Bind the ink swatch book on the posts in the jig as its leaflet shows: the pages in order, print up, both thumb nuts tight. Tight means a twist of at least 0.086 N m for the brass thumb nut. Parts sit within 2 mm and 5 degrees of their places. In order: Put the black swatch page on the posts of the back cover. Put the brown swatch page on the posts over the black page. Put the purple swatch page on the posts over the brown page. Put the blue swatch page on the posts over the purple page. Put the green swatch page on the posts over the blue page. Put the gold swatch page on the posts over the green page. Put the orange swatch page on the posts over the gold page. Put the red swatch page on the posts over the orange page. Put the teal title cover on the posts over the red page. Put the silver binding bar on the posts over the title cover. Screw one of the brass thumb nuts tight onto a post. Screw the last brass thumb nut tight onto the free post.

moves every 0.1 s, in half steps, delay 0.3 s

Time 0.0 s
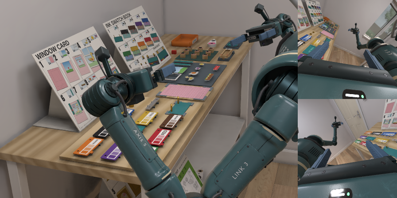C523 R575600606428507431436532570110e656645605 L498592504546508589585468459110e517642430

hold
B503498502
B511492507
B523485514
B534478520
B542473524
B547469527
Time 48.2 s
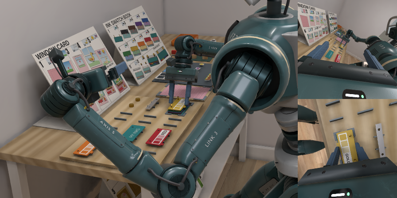C523 R519660618485591462407500537050e593630667 L468592509530508595591467474110e507637452

hold
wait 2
R500480500
R498458496500500500504
R490438490
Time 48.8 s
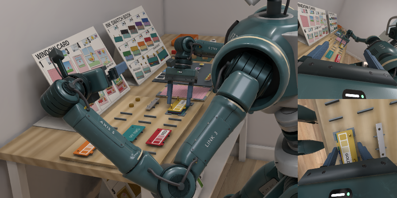C523 R519661618485591462407500537061e594631667 L468592509530508595591467474110e507637452

R479434478499500502500
R455452457
R433478436
R422494424497500500500
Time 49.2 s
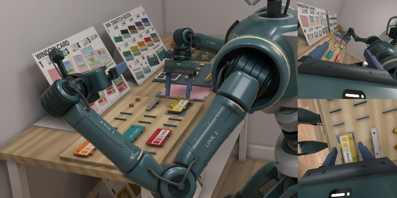C523 R517651617485591462407500537065e590629668 L468592509530508595591467474110e507637452

R422500424
R422500424
R422500424499500502500
R420500423e421500436
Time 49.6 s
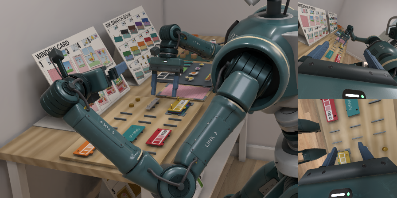C523 R505646605485591461407500537065e571631662 L468592509530508595591467474110e507637452

R421500426498500503500e426498432
R421500426
R421502426
R420500423498500503500
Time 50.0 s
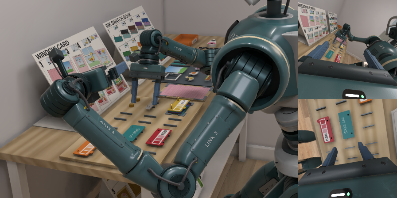C523 R487646587485590459407501536065e552631649 L468591509530508595591467474110e507637452

R422500424
R421502426
R421502426498502503500
R422504427
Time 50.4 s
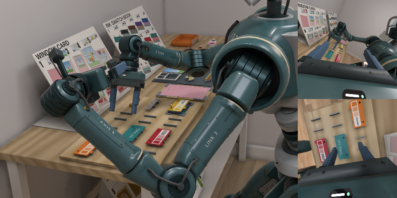C523 R472646572484590458407500536065e537627634 L468592509530508595591467474110e507637452

R424510431496500502500
R439526445
R457538461
R476540482
